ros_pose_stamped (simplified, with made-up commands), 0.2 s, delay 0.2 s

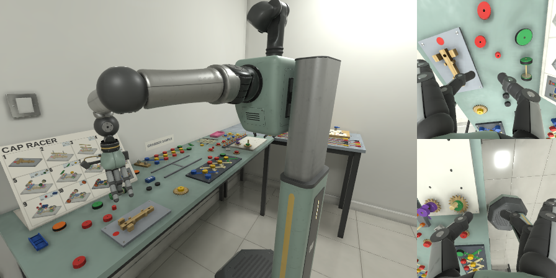R 348 -444 112, 1 0 -100, -98 -20 -1, 51, tips 0 -35 145, 23 100 131, 0 33 147, -23 102 129. L 348 546 98, -4 -1 -100, 99 -15 -4, 41, tips 0 30 145, 23 -101 131, 0 -29 146, -23 -102 129. Base. Camera -343 751 460, 69 -67 -27, -70 -71 -1
right_pose: {position: {x: 0.3480, y: -0.4444, z: 0.1125}, orientation: {x: -0.776, y: 0.631, z: -0.001, w: 0.003}}
right_gripper: {position: 0.0505}
right_thumb: {thumb_x: 0.0000, thumb_y: -0.0351, thumb_z: 0.1453}
right_index: {index_x: 0.0230, index_y: 0.1005, index_z: 0.1311}
right_middle: {middle_x: 0.0000, middle_y: 0.0331, middle_z: 0.1466}
right_ring: {ring_x: -0.0230, ring_y: 0.1021, ring_z: 0.1292}
left_pose: {position: {x: 0.3479, y: 0.5458, z: 0.0981}, orientation: {x: -0.757, y: -0.653, z: 0.017, w: 0.011}}
left_gripper: {position: 0.0415}
left_thumb: {thumb_x: 0.0000, thumb_y: 0.0303, thumb_z: 0.1451}
left_index: {index_x: 0.0230, index_y: -0.1006, index_z: 0.1310}
left_middle: {middle_x: 0.0000, middle_y: -0.0289, middle_z: 0.1465}
left_ring: {ring_x: -0.0230, ring_y: -0.1025, ring_z: 0.1293}
base: {forward: 0.0000, left: 0.0000, turn_left: 0.000}

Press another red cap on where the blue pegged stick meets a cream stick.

right_pose: {position: {x: 0.3480, y: -0.4441, z: 0.1124}, orientation: {x: -0.776, y: 0.631, z: -0.002, w: 0.003}}
right_gripper: {position: 0.0513}
right_thumb: {thumb_x: 0.0000, thumb_y: -0.0352, thumb_z: 0.1446}
right_index: {index_x: 0.0230, index_y: 0.1028, index_z: 0.1289}
right_middle: {middle_x: 0.0000, middle_y: 0.0331, middle_z: 0.1463}
right_ring: {ring_x: -0.0230, ring_y: 0.1016, ring_z: 0.1298}
left_pose: {position: {x: 0.3458, y: 0.6372, z: 0.0780}, orientation: {x: -0.781, y: -0.625, z: 0.012, w: 0.012}}
left_gripper: {position: 0.0413}
left_thumb: {thumb_x: 0.0000, thumb_y: 0.0300, thumb_z: 0.1445}
left_index: {index_x: 0.0230, index_y: -0.1028, index_z: 0.1289}
left_middle: {middle_x: 0.0000, middle_y: -0.0294, middle_z: 0.1464}
left_ring: {ring_x: -0.0230, ring_y: -0.1025, ring_z: 0.1292}
base: {forward: 0.0000, left: -0.0001, turn_left: 0.000}
